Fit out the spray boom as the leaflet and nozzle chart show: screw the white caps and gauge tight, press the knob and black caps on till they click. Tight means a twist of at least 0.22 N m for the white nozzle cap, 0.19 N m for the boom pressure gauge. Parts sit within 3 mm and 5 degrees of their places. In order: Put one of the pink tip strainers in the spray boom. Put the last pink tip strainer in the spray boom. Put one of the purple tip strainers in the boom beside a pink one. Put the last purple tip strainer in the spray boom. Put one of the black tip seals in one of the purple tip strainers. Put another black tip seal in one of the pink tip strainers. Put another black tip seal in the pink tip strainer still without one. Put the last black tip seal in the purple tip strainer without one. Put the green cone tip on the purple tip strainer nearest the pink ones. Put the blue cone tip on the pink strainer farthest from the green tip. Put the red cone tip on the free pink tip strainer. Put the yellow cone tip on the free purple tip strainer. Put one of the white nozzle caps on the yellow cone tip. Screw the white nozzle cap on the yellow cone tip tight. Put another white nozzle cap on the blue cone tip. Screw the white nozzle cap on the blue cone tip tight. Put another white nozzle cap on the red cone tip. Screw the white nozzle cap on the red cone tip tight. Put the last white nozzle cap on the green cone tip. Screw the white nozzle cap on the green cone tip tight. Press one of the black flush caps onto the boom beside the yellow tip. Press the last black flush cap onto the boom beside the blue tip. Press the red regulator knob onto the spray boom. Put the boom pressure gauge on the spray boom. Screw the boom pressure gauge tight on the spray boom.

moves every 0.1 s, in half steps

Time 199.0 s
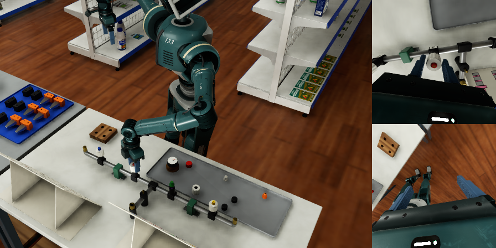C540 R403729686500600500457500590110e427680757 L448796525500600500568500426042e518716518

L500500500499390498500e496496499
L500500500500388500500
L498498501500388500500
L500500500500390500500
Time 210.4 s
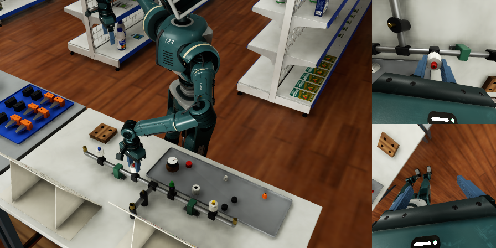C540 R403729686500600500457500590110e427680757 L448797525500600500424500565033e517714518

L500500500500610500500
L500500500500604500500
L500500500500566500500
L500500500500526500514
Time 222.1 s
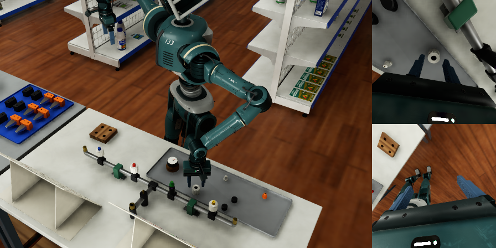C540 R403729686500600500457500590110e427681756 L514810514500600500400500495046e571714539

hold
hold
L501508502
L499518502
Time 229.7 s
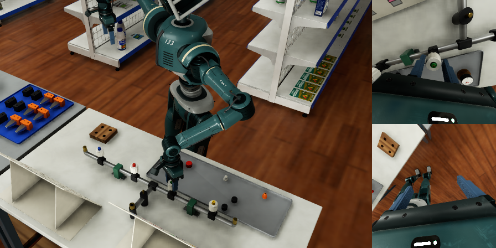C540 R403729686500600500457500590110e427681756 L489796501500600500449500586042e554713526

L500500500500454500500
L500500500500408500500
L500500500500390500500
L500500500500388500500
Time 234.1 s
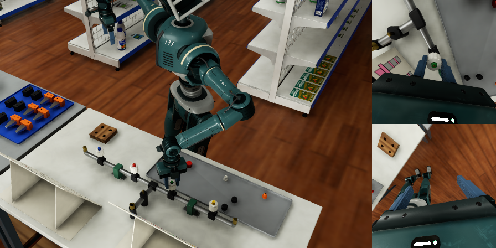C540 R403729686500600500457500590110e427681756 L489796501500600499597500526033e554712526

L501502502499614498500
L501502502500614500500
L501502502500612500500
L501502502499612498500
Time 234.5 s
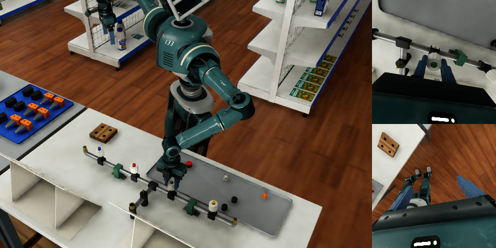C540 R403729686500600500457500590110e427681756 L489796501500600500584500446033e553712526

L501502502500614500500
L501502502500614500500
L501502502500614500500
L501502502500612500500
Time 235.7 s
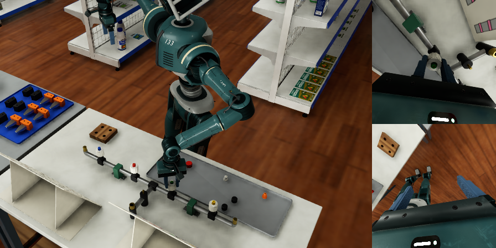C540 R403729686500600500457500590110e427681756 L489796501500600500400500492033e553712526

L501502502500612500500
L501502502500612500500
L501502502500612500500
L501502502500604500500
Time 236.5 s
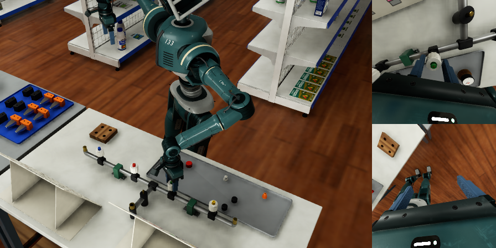C540 R403729686500600500457500590110e427681756 L489797501500600499450501586042e553712526

hold
hold
hold
L499500498500454500500
L500500500500408500500
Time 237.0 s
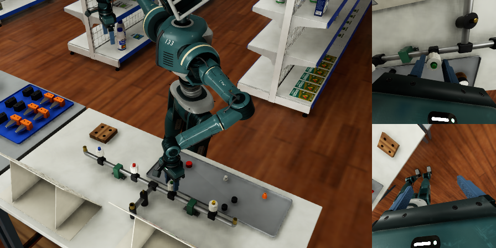C540 R403729686500600500457500590110e427681756 L489797501500600499431501573042e553712526

L500500500500390500500
L500500500500388500500
L500500500500388500500
L500500500500388500500
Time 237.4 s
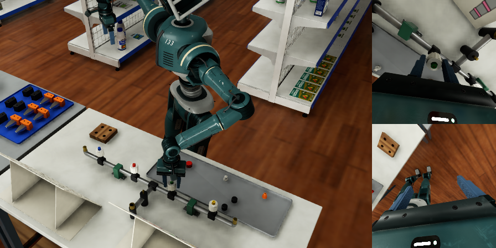C540 R403729686500600500457500590110e427681756 L489796501501600499400501498042e553712526

L500500500500388500500
L500500500500388500500
L500500500500390500500
L500500500500388500500
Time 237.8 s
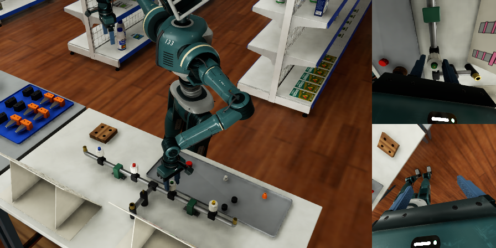C540 R403729686500600500457500590110e427681756 L489796501501600500433500426042e553712526

L500500500498388501500
L500500500498388501500
L500500500500390500500
L500500500500388500500
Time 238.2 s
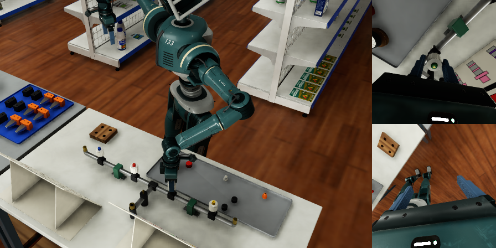C540 R403729686500600500457500590110e427681756 L489796501501600500510500400042e553711526

L500500500500388500500
L500500500500388500500
L500500500500390500500
Re500500500 L500500500498388501500e504506501
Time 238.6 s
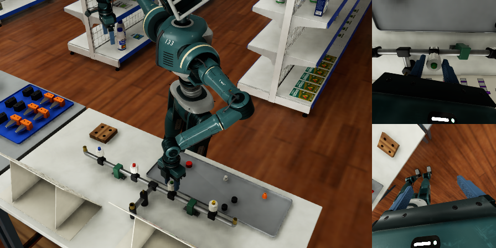C540 R403729686500600500457500590110e427681756 L489796501500600500580500440042e553711526

L500500500498388501500
L498498501500390500500
L501500502500388500500
L500500500500388500500
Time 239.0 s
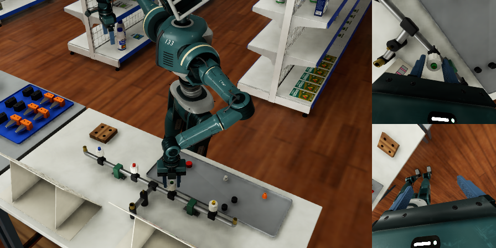C540 R403729686500600500457500590110e427681756 L489796501500600499598500518042e553712526

L502500499500388500500
L500500500500388500500
L500500500500388500500
L500500500500388500500
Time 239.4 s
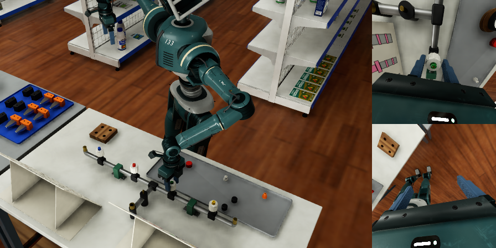C540 R403729686500600500457500590110e427681756 L489796501500600499553500585042e553712526

L500500500500390500500
L500500500500396500500
L500500500500434500500
hold
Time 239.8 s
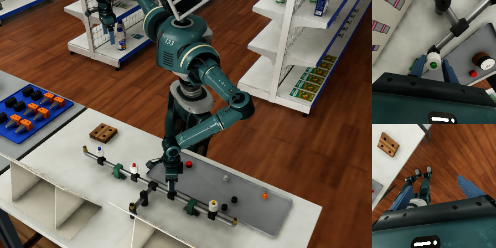C540 R403729686500600500457500590110e427681756 L489796501500600499496501600042e553712526

hold
L500500500500500500479
hold
hold
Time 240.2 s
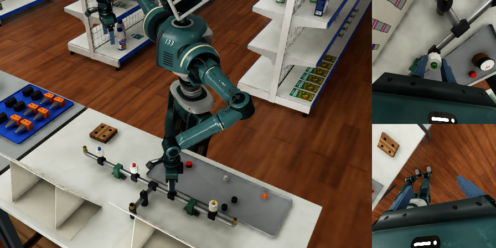C540 R403729686500600500457500590110e427681756 L489796501500600499495501600033e553712526

hold
L499500502500508500500
L499500502500546500500
L499500502502588499500
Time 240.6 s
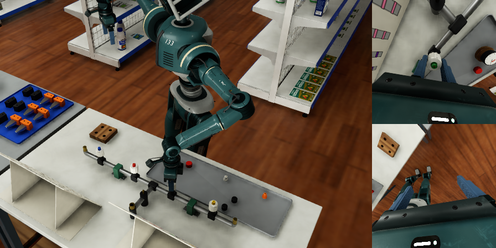C540 R403729686500600500457500590110e427681756 L489796501500600499517501598033e553711526

L499502502502610499500
L499502502500614500500
L499502502500614500500
L499502502502614499500
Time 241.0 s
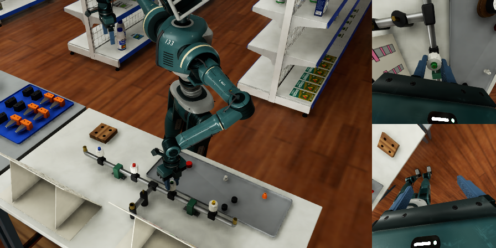C540 R403729686500600500457500590110e427681756 L489796501500600499584501554033e553711526

L501502502500614500500
Re500500500 L501502504500614500500e502506501
L501502504499612498500
L501500504500612500500
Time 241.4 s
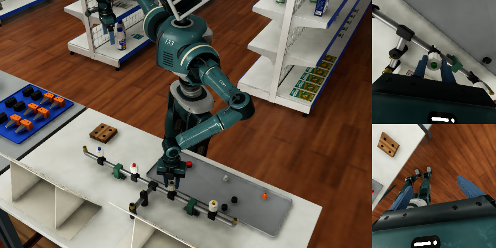C540 R403729686500600500457500590110e427681756 L489797501500600499597500475033e553712526

L501502504500614500500
L501502504499614498500
L501502504499614498500
L501502504499614498500
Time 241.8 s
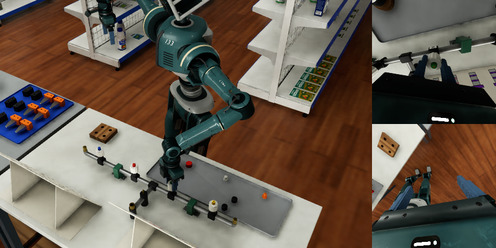C540 R403729686500600500457500590110e427681756 L489797501500600500547500412033e553712526

L501502502499612498500
L501502502499612498500
L501502502500614500500
L501502502500614500500
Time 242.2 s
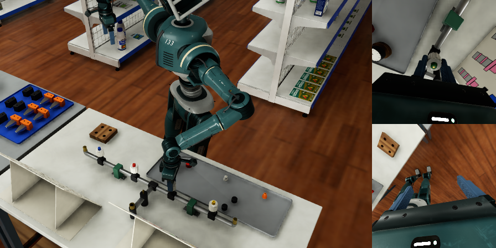C540 R403729686500600500457500590110e427681756 L489797501500600500466500406033e553712526

L501502502500612500500
L501502502500612500500
L501502502500612500500
L501502502500612500500
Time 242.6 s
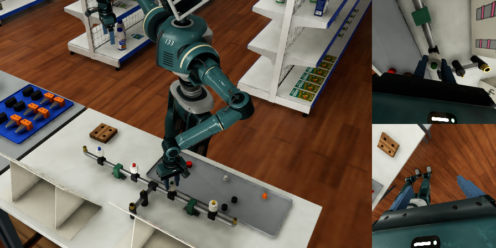C540 R403729686500600500457500590110e427681756 L489797501500600500408500462033e553711526

L501502502500612500500
L501502502500612500500
Re501500502 L501502502500612500500e502506501
L501502502500612500500
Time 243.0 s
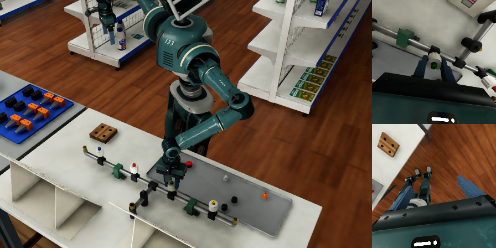C540 R403729686500600500457500590110e427681756 L489797501500600500409500541033e553712526

L501502502500612500500
L501502502500606500500
L501500502500566500500
L501500502500524500514
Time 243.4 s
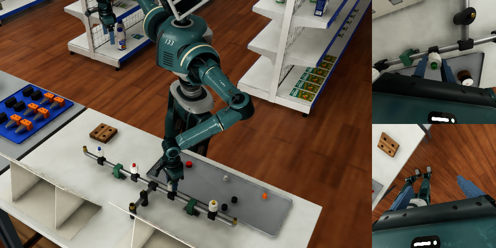C540 R403729686500600500457500590110e427681756 L489797501500600499449501586033e553712526

L499500502500504500509
hold
L499500498
hold
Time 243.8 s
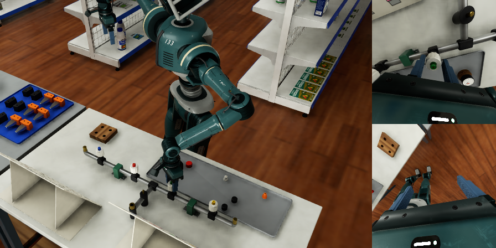C540 R403729686500600500457500590110e427681757 L489797501500600499449501586042e553712526

hold
hold
L500500500500454500500
L500500500500408500500
L500500500500390500500
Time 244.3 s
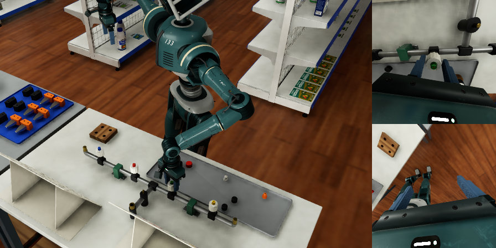C540 R403729686500600500457500590110e427681756 L489797501500600499424501565042e553712526

L500500500500388500500
L500500500500388500500
L500500500500388500500
L500500500500388500500
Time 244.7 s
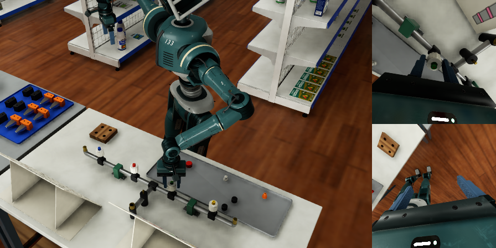C540 R403729686500600500457500590110e427681756 L489797501501600500401500489042e553712526

L500500500500388500500
L500500500498388501500
L500500500498388501500
L500500500500388500500
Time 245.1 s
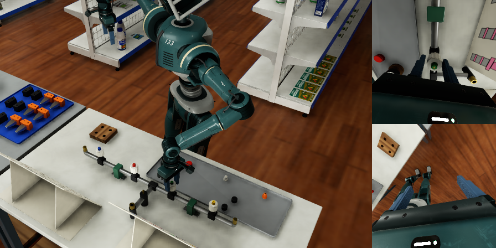C540 R403729686500600500457500590110e427681756 L489797501500600499441500419042e553712526

L500500500500388500500
L500500500500388500500
Re500500500 L500500500500388500500e504506501
L500500500500388500500
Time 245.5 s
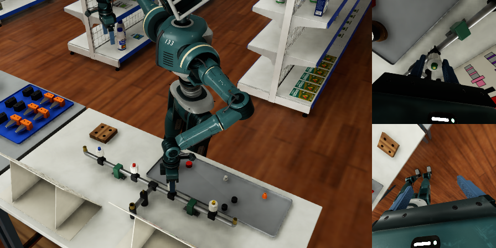C540 R403729686500600500457500590110e427681756 L489797501501600500520500402042e553712526

L498500501498390501500
L501502502500388500500
L500500500500388500500
L502498499500388500500
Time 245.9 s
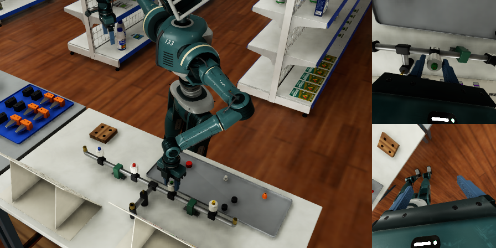C540 R403729686500600500457500590110e427681756 L489797501500600500580500440042e553712526

L500500500500388500500
L500500500500388500500
L500500500500388500500
L500500500500388500500
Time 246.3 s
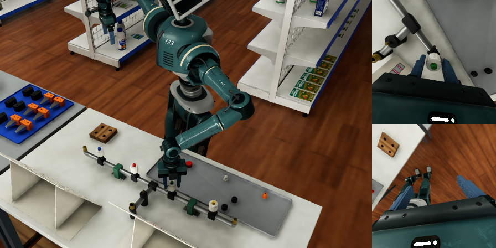C540 R403729686500600500457500590110e427681756 L489797501500600500596500528042e553712526

L500500500500388500500
L500500500500388500500
L500500500500390500500
L500500500500388500500
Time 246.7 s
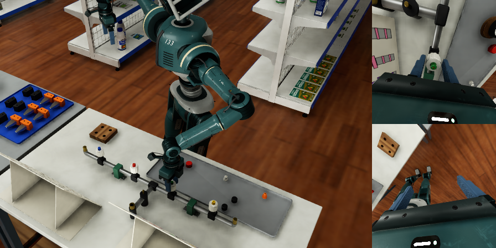C540 R403729686500600500457500590110e427681756 L489797501500600499544501590042e553712526

L500500500500396500500
L500500500500434500500
L500500500500476500500
hold
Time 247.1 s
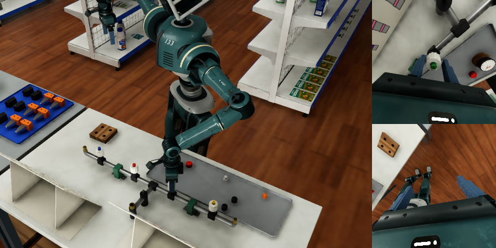C540 R403729686500600500457500590110e427681756 L489797501500600499496501600042e553711526

L500500500500500500479
hold
hold
hold
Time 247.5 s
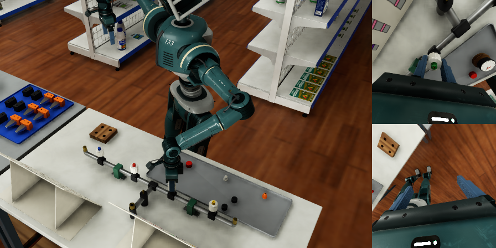C540 R403729686500600500457500590110e427681756 L489797501500600499495501600033e553711526

L499500502502508499500
L499500502502544499500
L499500502500584500500
L499500502500604500500
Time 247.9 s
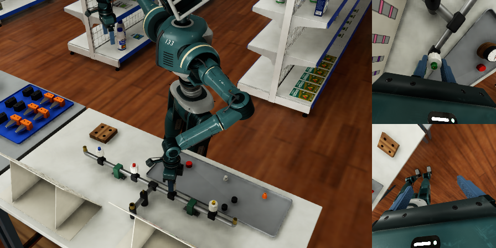C540 R403729686500600500457500590110e427681756 L489797501500600499526501597033e553711526

L499500502502608499500
Re501500502 L499500502500610500500e502508501
L499500502500610500500
L499500502500610500500
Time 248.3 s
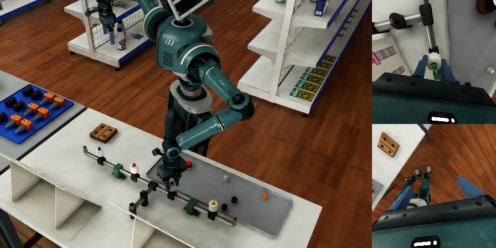C540 R403729686500600500457500590110e427681757 L489797501500600499587501550033e553712526

L501500504499608498500
L501500504499608498500
L501500504499608498500
L501500504499610498500
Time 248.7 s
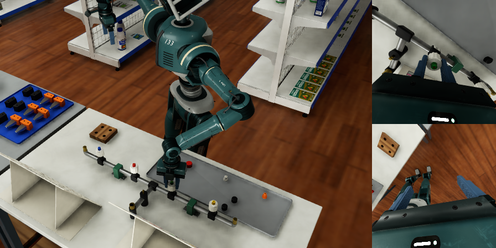C540 R403729686500600500457500590110e427681756 L489797501500600499596500474033e553712526

L501500504499610498500
L501500504499608498500
L501500504499608498500
L501500504499608498500
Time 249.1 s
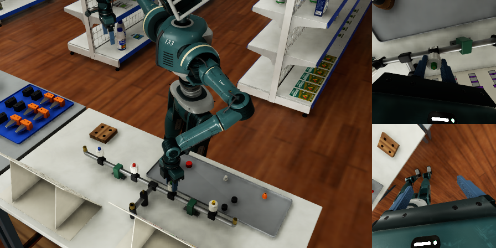C540 R403729686500600500457500590110e427681756 L489797501500600500549500413033e553712526

L501500502499608498500
L501500502499608498500
L501500502500608500500
L501500502500608500500
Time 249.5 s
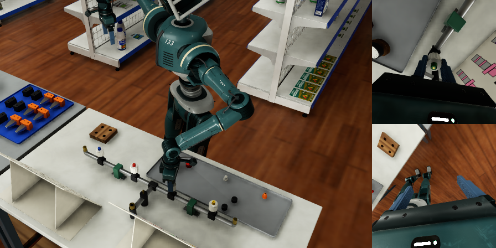C540 R403729686500600500457500590110e427681756 L489797501500600500472500404033e553712526

L501500502500608500500
L501500502500606500500
L501500502500606500500
L501500502500606500500
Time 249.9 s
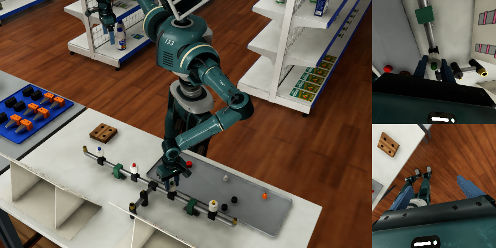C540 R403729686500600500457500590110e427681756 L489798501500600500412500453033e552712526

L501500502500606500500
L501500502500608500500
L501500502500602500500
L501500502500576500500
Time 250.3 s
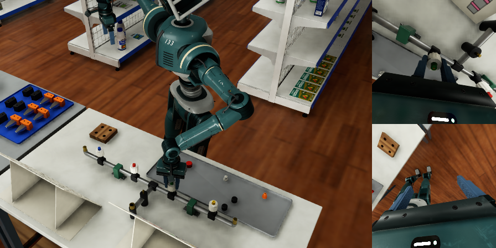C540 R403729686500600500457500590110e427681756 L489798501500600500404501528033e552712526

L501500502500548500500
L501500502500534500500
L501500502500532500500e504506501
L501500502500532500500
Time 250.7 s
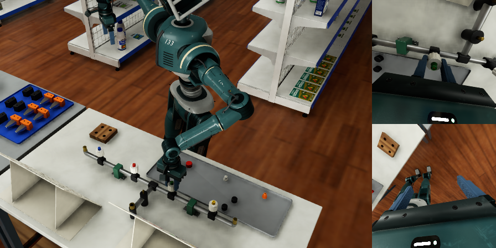C540 R403729686500600500457500590110e427682756 L489798501500600499417501556033e552712526

L501500502500528500500
L501500502500518500500
hold
hold
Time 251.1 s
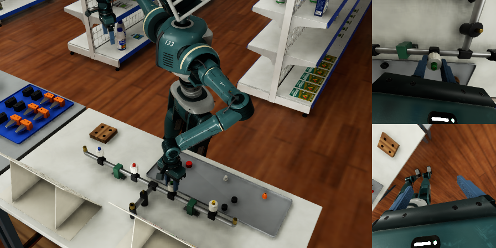C540 R403729686500600500457500590110e427682756 L489798501500600499425501566033e553712526

L501500502500502500514
L501500502500502500509
hold
hold
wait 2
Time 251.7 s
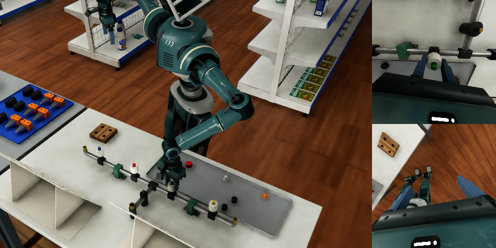C540 R403729686500600500457500590110e427682756 L489798501501600500425501567040e553712526

hold
hold
L499498498
L499488498
L500474500
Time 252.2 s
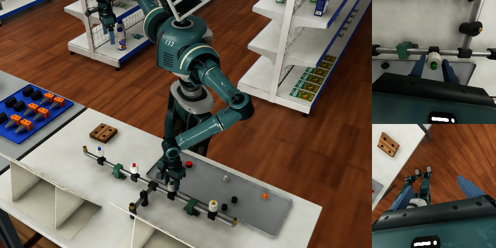C540 R403729686500600500457500590110e427682756 L489797501501600499426501567042e553712526

L500454500500498500500
L504438499500496500494
L520444497500488500500
L540462494500480500500
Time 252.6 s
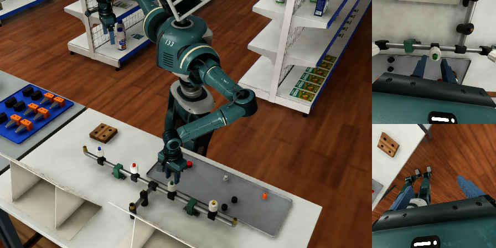C540 R403729686500600500457500590110e427682756 L491786501500600499423501563036e557709528

L565484489500476500500
L585502486500474500500
L596520487500476500500
L598530486500476500500e541478537
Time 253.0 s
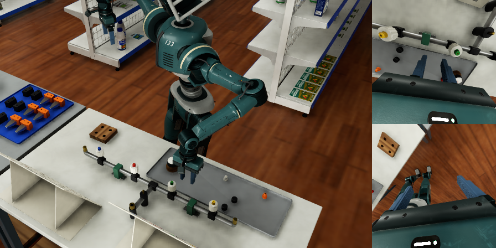C540 R403729686500600500457500590110e427682756 L508785499500600499412501548036e566702535

L595536485500476500500
L591542486500476500500
L590548487500476500500
L588552487500476500500
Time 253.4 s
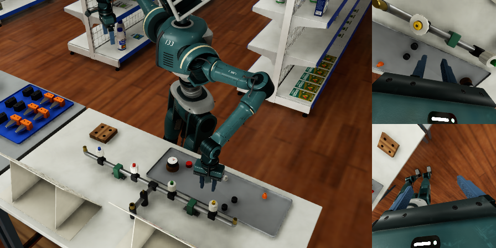C540 R403729686500600500457500590110e427682756 L528795496500600500405500532036e572699541

L581558487500476500500
L572562489500476500500
L548560493500478500500
L526552495499482498500e490522486
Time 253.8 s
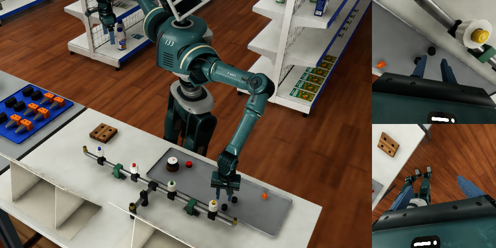C540 R403729686500600500457500590110e427682756 L542806494500600500401500516036e571701540

L508536498499490498500
L502522499
hold
hold
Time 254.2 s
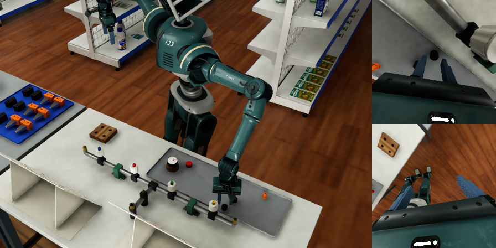C540 R403729686500600500457500590110e427682756 L544813494500600500401500510036e569704538

hold
hold
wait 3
L500508500
L500518500
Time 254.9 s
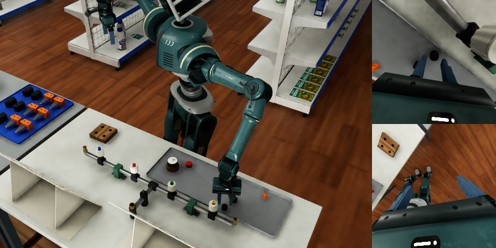C540 R403729686500600500457500590110e427682756 L544814494500600500401500510036e569704538

L500526500
L500530500
L500526500
L500518500
